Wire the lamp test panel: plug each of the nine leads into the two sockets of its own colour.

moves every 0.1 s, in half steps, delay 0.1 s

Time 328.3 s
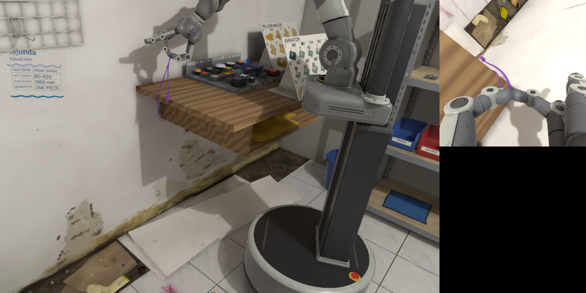C527 R452578603442581499419442497000t500488659i530606672m500506661r470595676e574470584

R590512516498492490500
R590514514500492488500
R590518514500494486500
R588520512500496484500
R588522512500496484500
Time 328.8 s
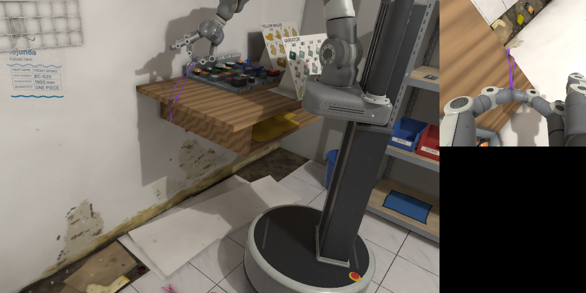C527 R477582608450586495414450490000t500488659i530606672m500506661r470595676e588465583

R588526510500496484500
R588528510500496484500
R584532510500498482500
R582538510500498482500
R578544510502498482500
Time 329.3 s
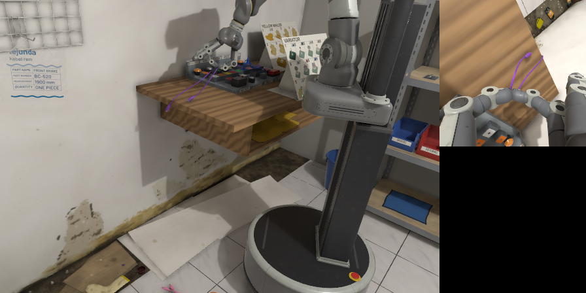C527 R502590611463593494408462486000t500488659i530606672m500506661r470595676e594463578

R576550510502500480500
R570556509502500480500
R566560509502500482500
R562564507502500484500
R558564507502500486500
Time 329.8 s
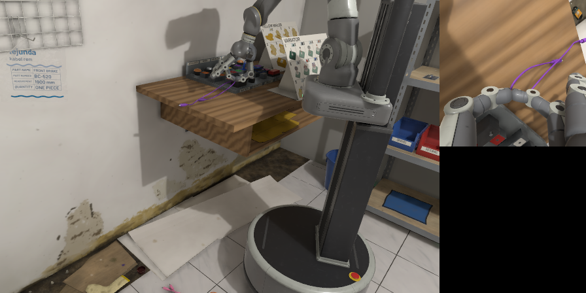C527 R524606615480598496403480485000t500488659i530606672m500506661r470595676e592464583

R546558505502500490500
R534546505502500494500
R518524502
R506508500
hold
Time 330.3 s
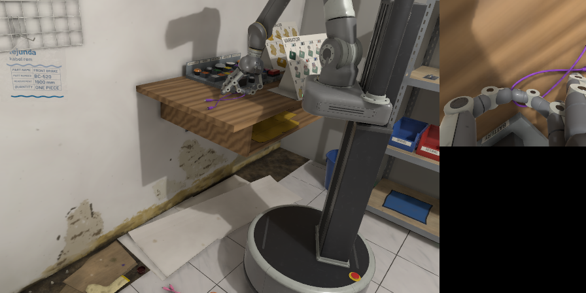C527 R534618616486599497402486484000t500488659i530606672m500506661r470595676e589467589

hold
hold
R500498500500500496500t500509494i500503498
R498498500502500494500t500504496i500505496m500492493r500508496
R496500500502500492500t500492500i500510493m500507497r500520489
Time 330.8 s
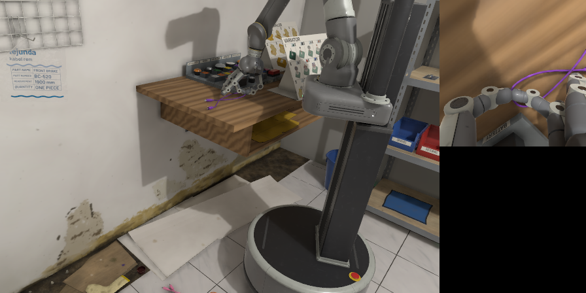C527 R534618616488599498402488484000t500488659i530606672m500506661r470596676e588467588

R500500500500500492500t500485500i500517487m500518499r500522487
R500500500500500494500t500483501m500520500r500520487
R500500500502500492500t500489500i500510492m500515501r500514489
R498500500502500492500i500505496
R498500500502500492500i500504496m500502500
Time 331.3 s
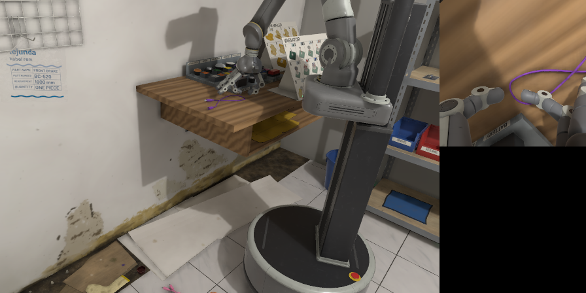C527 R534618616495600499401495484028t500473658i530621660m500525660r470622659e585468587

R500500500500500492500r500504496
R498498498500500494500i500504497
R500494500i500505496
R500486500i500504496
R500474500i500501499
